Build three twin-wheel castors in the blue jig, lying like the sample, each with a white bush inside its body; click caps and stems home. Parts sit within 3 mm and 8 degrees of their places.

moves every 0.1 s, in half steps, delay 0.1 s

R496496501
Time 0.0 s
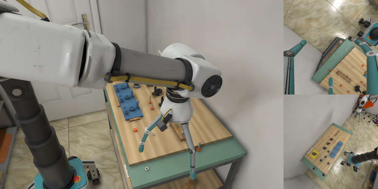C536 R518624352500600500454500589175t500404700i583548700m417548700e447516310

R502498518t500506500i495497500m505497500
R510500545t500512500i490494500m510494500
R515504568t500512500i490494500m510494500
R520506582t500511500i491495500m509495500
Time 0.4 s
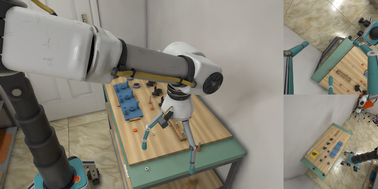C536 R519624356500600500454500589160t500414700i575543700m425543700e449515312

R521506584t500511500i490495500m510495500
R521504584t500511500i491495500m509495500
R520504582t500511500i491495500m509495500
R520506582t500511500i491494500m509494500
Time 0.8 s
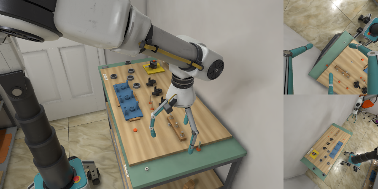C536 R524626371499600499454500589131t500429700i563536700m437536700e460509324

R514506564t500511500i491494500m509494500
R506502538t500511500i490494500m510494500
Rt500511500i490495500m510495500
Rt500511500i490495500m510495500
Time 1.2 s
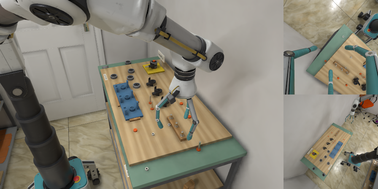C536 R527627381499600499454500589102t500444700i550529700m450529700e467507334

Rt500512500i490494500m510494500
Rt500512500i490494500m510494500
Rt500512500i490494500m510494500
Rt500512500i489494500m511494500
